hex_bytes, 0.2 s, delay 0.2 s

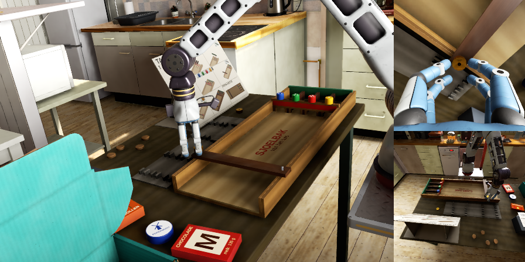R -70 458 964, 0 100 0, 6 0 -100, 31, tips 18 -23 147, 18 24 147, -18 23 146, -18 -23 147. Base. Camera 543, -5 39 92, 99 12 0

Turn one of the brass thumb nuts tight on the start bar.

81685F8037EC8072DEC06800800800800800800800800800800800800800800800
